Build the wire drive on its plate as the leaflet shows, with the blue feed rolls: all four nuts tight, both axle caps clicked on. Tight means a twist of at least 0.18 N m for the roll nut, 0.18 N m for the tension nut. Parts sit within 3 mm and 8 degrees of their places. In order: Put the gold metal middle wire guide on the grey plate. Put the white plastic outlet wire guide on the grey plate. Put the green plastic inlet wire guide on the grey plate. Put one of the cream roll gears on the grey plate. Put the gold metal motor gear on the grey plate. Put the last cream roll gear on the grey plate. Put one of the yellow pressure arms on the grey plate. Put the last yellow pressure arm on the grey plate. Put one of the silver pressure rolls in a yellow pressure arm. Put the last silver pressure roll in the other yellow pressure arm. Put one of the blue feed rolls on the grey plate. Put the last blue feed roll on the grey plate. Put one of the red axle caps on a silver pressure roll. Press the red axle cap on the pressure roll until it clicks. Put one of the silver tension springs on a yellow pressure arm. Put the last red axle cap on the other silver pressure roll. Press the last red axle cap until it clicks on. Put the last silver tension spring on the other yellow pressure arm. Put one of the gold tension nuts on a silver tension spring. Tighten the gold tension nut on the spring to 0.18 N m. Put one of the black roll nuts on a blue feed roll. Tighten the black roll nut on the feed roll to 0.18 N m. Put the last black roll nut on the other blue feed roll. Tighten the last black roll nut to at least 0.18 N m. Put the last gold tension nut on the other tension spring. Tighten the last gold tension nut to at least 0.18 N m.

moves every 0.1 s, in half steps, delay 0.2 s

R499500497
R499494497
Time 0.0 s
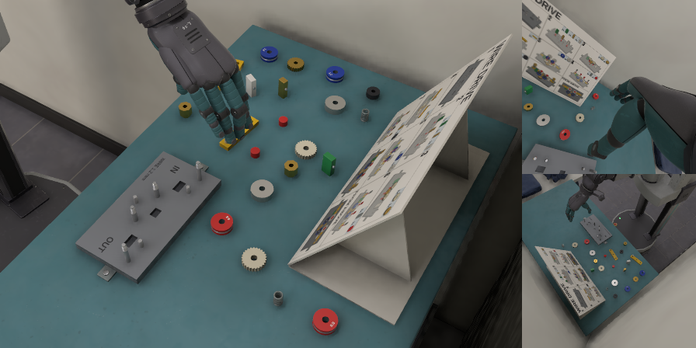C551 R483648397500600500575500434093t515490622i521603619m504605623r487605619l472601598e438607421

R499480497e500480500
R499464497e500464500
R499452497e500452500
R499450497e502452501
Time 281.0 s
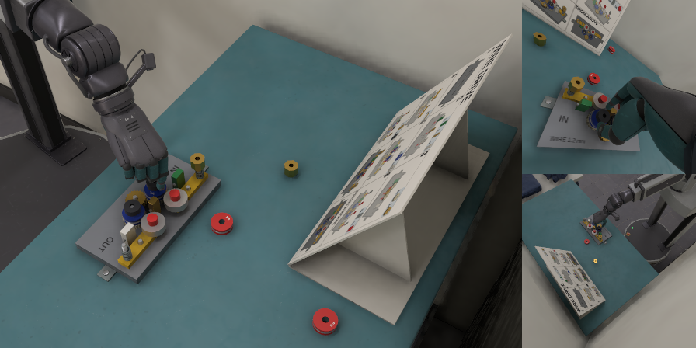C551 R454705413499600500580501440013t516525622i516571623m507533577r492529569l483531560e414652446

R502500497501394498500m499503505r499501504l500500504
R502500497504390497500m499503505r499501503l500500502
R500500496504390497500m500501503r500501503l500500504
R500500496504390497500m500501502r500501503
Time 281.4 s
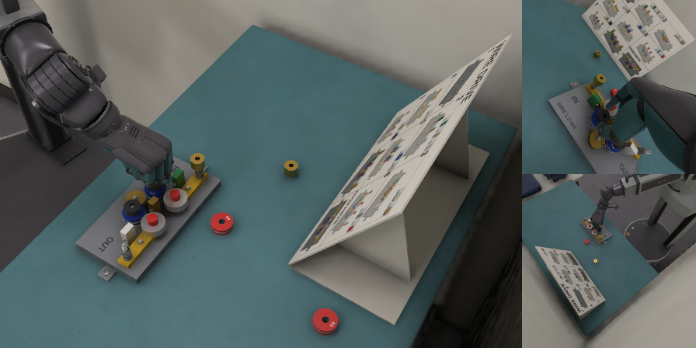C551 R454705413499600499599501512014t515524622i516571623m506536584r491530575l482531566e412652428

R501500498503390499500m500500502
R502500497502388501500l500501502
R501502498502390501500l500501502
R501506498503418502500t500503500i500497500
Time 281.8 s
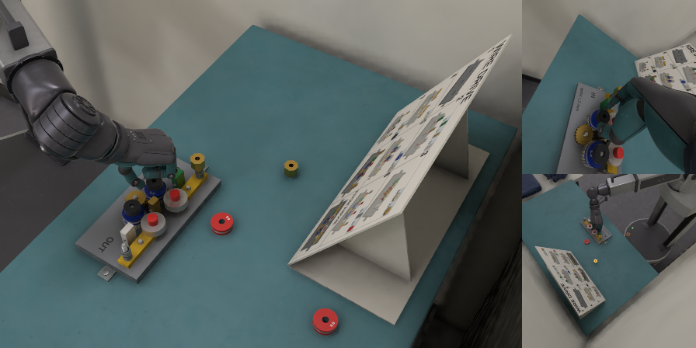C551 R454705413501600499560501580014t515524622i516571623m506536587r491531578l482532570e423653410

R501514498503460502500t500507500i500493499
R501516498t500510500i500490499
hold
Rt500504498i501494499m500500499r500499498l500500499
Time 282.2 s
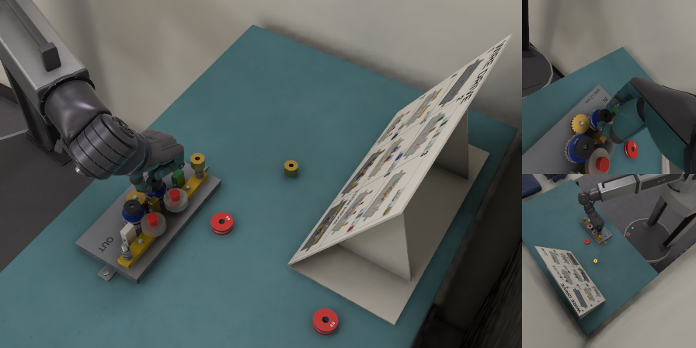C551 R454707413500600500537500593008t515529622i515567623m506536587r491531578l482532570e432655405

Rt501511495i502488497m500498496r500499496l501499497
R501502498500514500500t501516493i503483496l501499496
R501502498500536500500m500498496r500499496l502499496
R498500499500564500500i502483496m501498496r500499496l502500496
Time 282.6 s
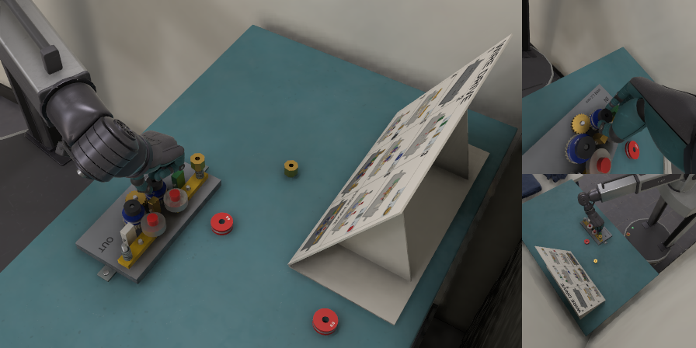C551 R454707413500600500540500592006t516529621i516566622m506535584r492531576l482531567e432655405

R498500499500588500500m501498496r500499496l501500496
R498500499500604500500t503514496i501486497m500499496r500499496l501499496
R501500498500610500500t504515495i502484496m500499496r500499496l500499496
R499500497498610499500m500499496r500499496l500500496
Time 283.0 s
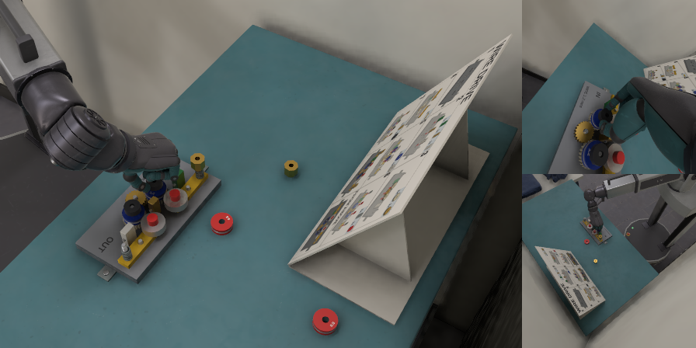C551 R454708413499600501589500546005t514530621i515566623m507533579r492529571l484531562e419655414

R499500497498610499500m500499496r500499496
R498500499498610499500m500499496r500499496l500500498
R498500499497610501500m500499496r500500496l500500498
R500498500497606501500
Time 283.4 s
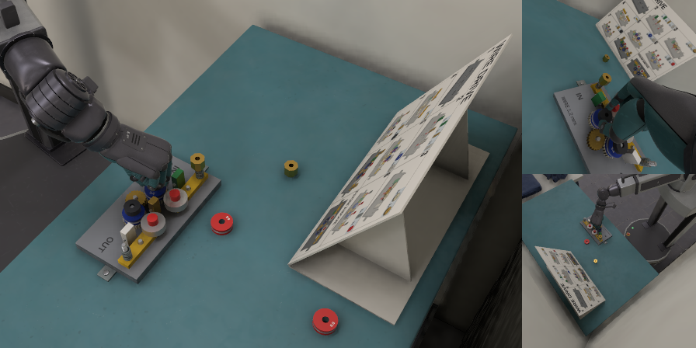C551 R454708413500600501595501468004t515530621i515566623m507532574r492528567l483531558e411654434

R500498500497602501500m500500497r500500497
R500500500497600501500
R500500500497602501500
R500500500497604501500
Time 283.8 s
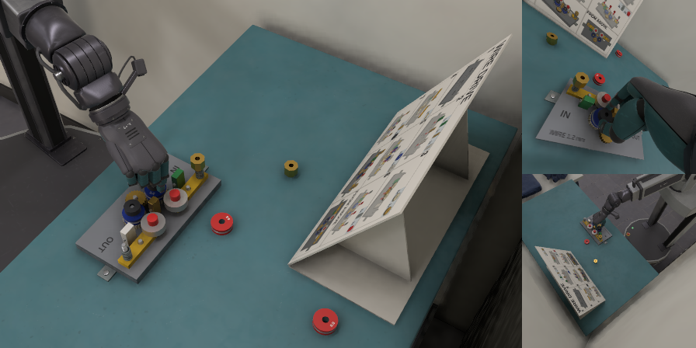C551 R454708413501600501556501417004t515530621i515566623m507532571r492528565l483531556e417654450

R501500498498608503500
R501500498500610504500
R501500498500610504500
R501498498498594503500
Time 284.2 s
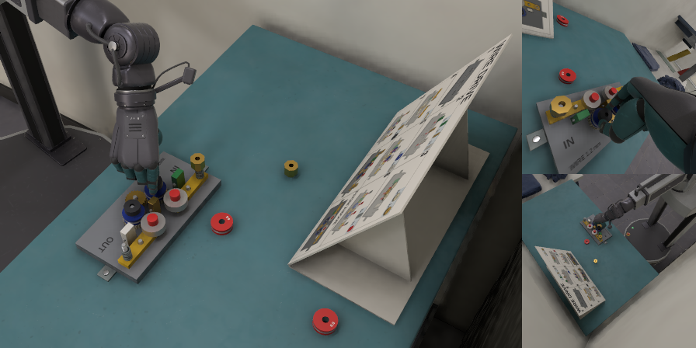C551 R454708413501600500472501404004t515530621i515566623m507532571r492528565l483531556e435654454

R501498498498554503500
R499500497501518503500
Rt502513496i502485497m500501499r500501498
Rt502508498i501491498
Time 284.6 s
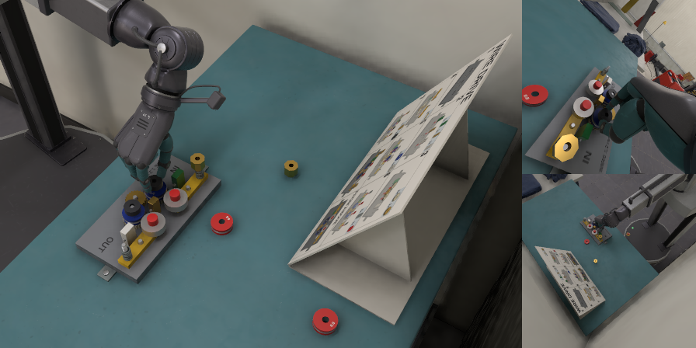C551 R454708413500600499442500418004t515530621i515566622m507532571r492528565l483531556e446655451

Rt502505499i501494499
R500498500t502505499i501495499
R500492500t500502500i500498500r499500500
R501486498500498500500t500501500i500499500r500500501
R499486497500482500500t499500500i499500500
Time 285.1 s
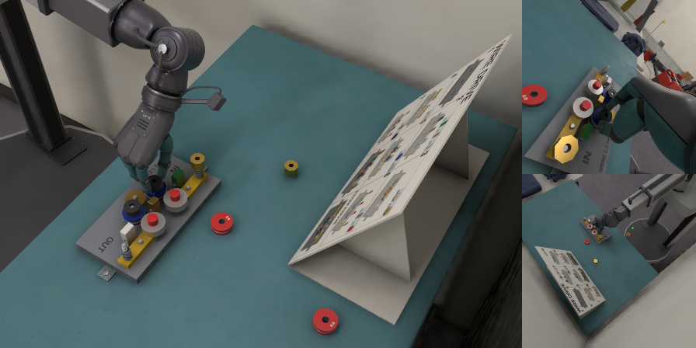C551 R454707413500600500442500418006t515529622i515567623m507533570r492529564l483531556e447654451

R499492497500460500500t499499500i500501500
R501498498500432500500t500498500m500500501
R500500500501406498500t500496500i500503500m500500506r499501504l500500502
R500500500501394498500i500503500m500500509r499501506l500500508
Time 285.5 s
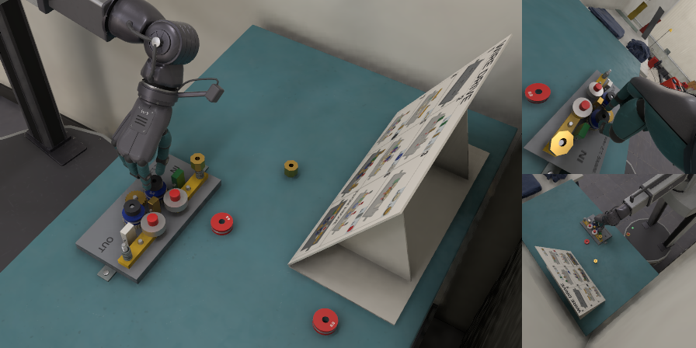C551 R454705412500600500459500409006t514529622i515567623m507533570r492529565l483531556e440653454

R498500499499392497500i500503500m500502508l500500509
R499500497499394497500t501498500m500501505r500500506l500501509
R497498496499396497500m500501503r500500505l500501506
R497498496499400497500m499501503r500501504l500501505
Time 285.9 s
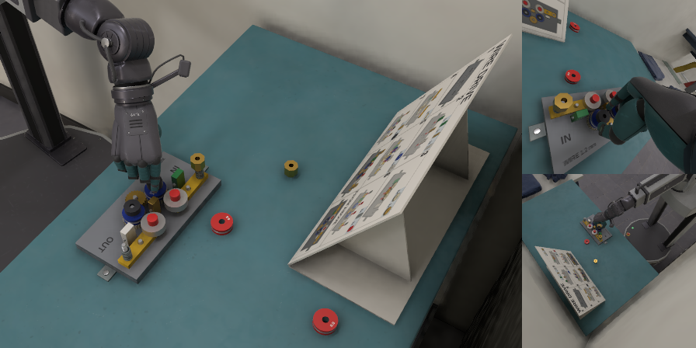C551 R455706413499600500542501409012t515525622i515570623m507534579r492530572l482530564e421652452

R499500497499402497500m499501503l500502504
R500502496501398498500m500501503r500501502l500501502
R500500496504394497500m500501503l500501502
R502500497504392497500m500501503
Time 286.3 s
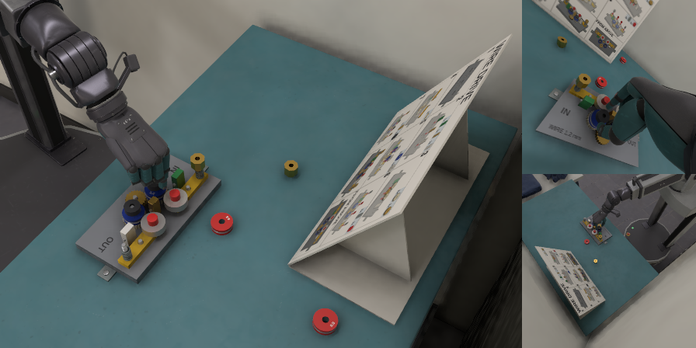C551 R454706413499600499592501460013t515524622i515571623m506535583r492531577l482532569e412652439

R502500497504390497500m500501503
R502500497503390499500
R501500498503388499500
R501500498503390499500
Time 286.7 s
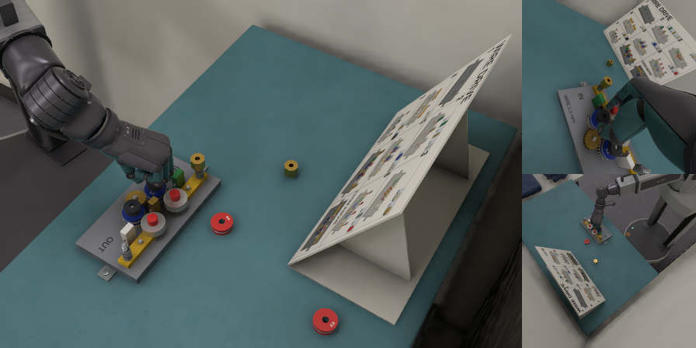C551 R454705413500600499593501537014t515524622i515571623m507536586r492531578l482532570e416653419

R501500498504390500500
R501506498503410502500t499503500i500494499
R503514499502450501500t500506500i501492499
R501516498t500509500
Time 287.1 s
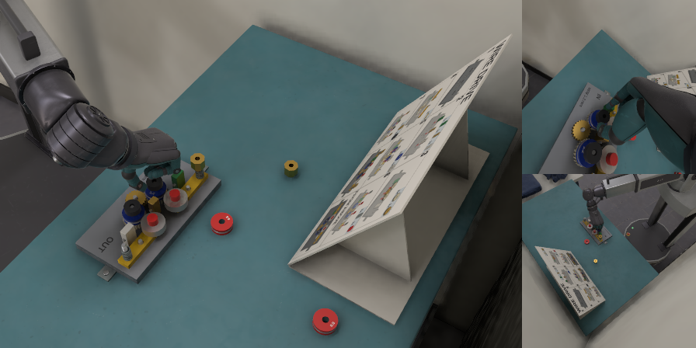C551 R454706413501600500543500590013t515524622i515570623m507536586r492531578l482532570e430653406

Rt500508500i500502500
Rt500505498i500495499m500500499r500500499
Rt501510496i501487498m500499496r500499496l501499497
R502502501502510501500t502514494i503480496m500498496l502499496
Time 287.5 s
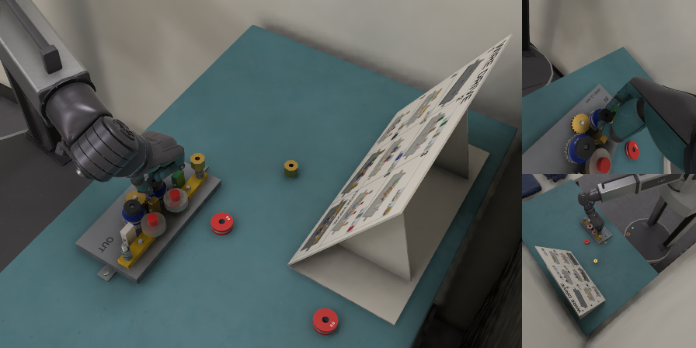C551 R454707412500600500537500593008t515529622i515569623m507536586r492531578l482532570e432655405

R500502500502530501500m500498496r500499496
R501502498500558500500t502518494i503481495m500498496r500499496l502500496
R499502497499586502500t502519494m500499496r500499496l501499496
R499500497500602500500m500499496r500499496l501499496
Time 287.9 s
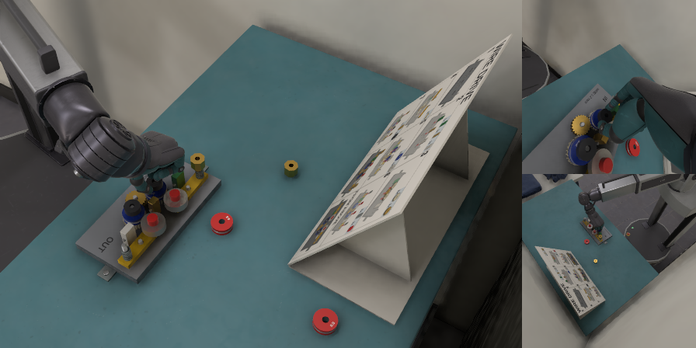C551 R454708413500600501550499587006t514529621i516565623m507534582r492530575l483531566e427655407

R498500499498608499500t504518494m500499496r500499496l501499496
R498500499498610499500t505518494m500499496r500499496l501500497
R498500499498610499500m500499496r500499496l500500497
R498500499498610499500m500499496r500499496
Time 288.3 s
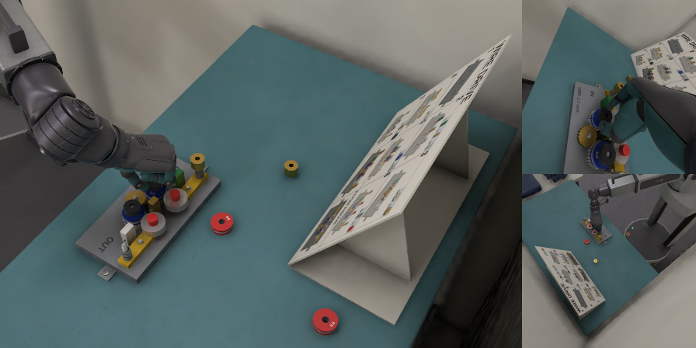C551 R454708413500600501595500531005t513529621i516565623m507533577r492529570l484530561e414655422

R498500499498610499500
R500500500497608501500m500500497r500500497l500501499
R500500500497604501500
R500500500497602501500
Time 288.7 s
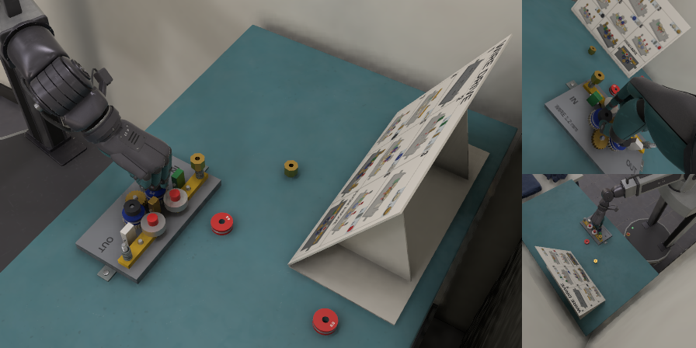C551 R454708413500600501584501446004t514530621i516566623m507532573r492528567l483530558e413654442

R502500501497602501500t504516495m500500498r500501498l501500500
R503500499497604501500
R501500498499608502500
R501500498499610502500r499500498
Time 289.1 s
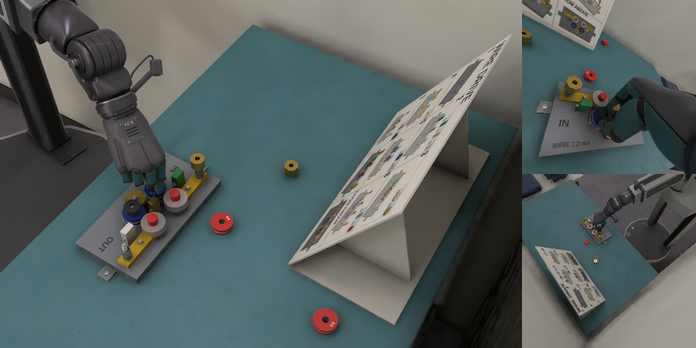C551 R454708413501600501534500406004t514530621i516566623m507532571r492528565l483531557e424654454

R501500498498610503500
R501500498500600504500
R501500498500562504500
hold
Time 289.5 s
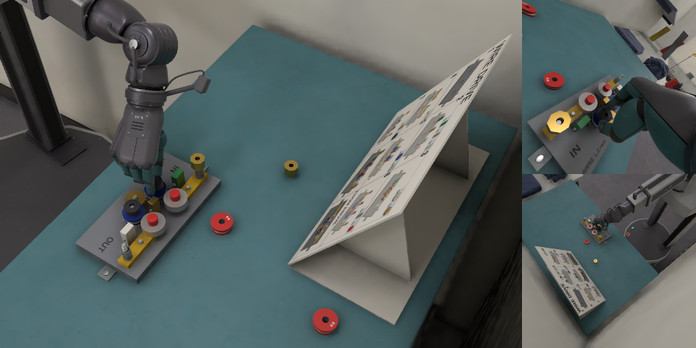C551 R454708413501600500451500413004t515529622i516565623m507532570r492528565l483531557e443655452

Rt505517494
hold
R501498498t503512496i501487497
R501490498t500504499i500496499r500500499l500500501
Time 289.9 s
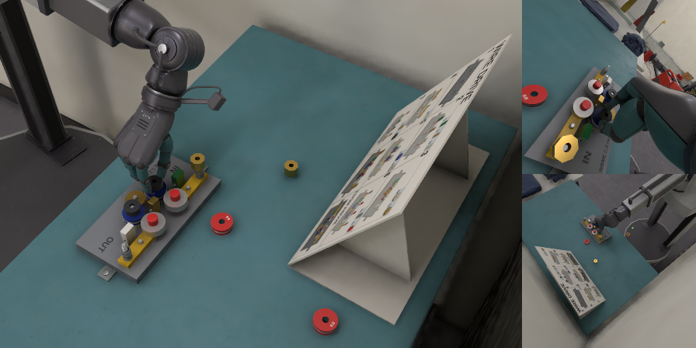C551 R454708413500600499443499418004t515529622i516566623m507532570r492528565l483531557e447655451

R501484498500496500500t499500500i500501500r501500500l501500500
R499486497500476500500t500499500r499500500l501500500
R498494499501452498500r499500500l501500500
R498500499501424498500t500496500i500503500m500500503r499500502l500500502
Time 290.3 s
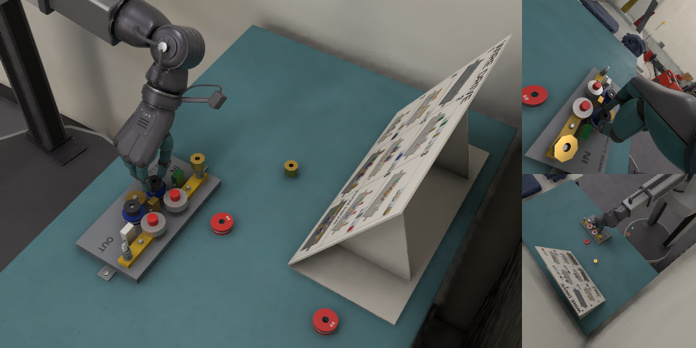C551 R455706413500600499445499416005t515529622i515566623m507532570r492528565l483531557e445653452

R500500500500402500500t500495500i500504500r500501506l499500505
R500500500500392500500m500502511r500501506l499501510
R498500499499390497500i499502500m500502507r500500505l499501507
R497500496500394496500m500501505r500500505
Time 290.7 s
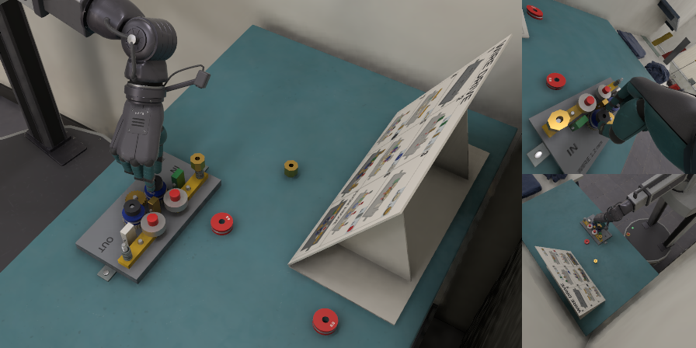C551 R454706413499600500500500400010t515525622i516569623m507532573r492529569l483531559e429652454

R497498496499400497500m500501506r500501503l500501502
R500498496499402497500r500501503l500501502
R500500496501400498500r500502503l500501505
R500500496502398497500m499501503
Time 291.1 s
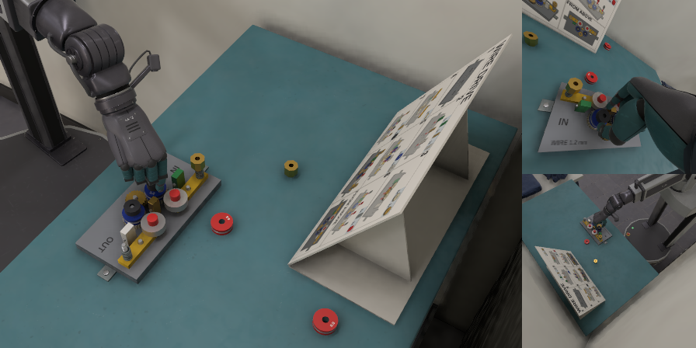C551 R454706413499600500575501434013t515524622i515571623m507534583r492530575l482532566e414652446

R500500496502394497500m499501502r500501502l500500504
R501500498502390497500m499501502l500500501
R501500498503388499500m500502501l500500501
R502500497503390499500m500502501
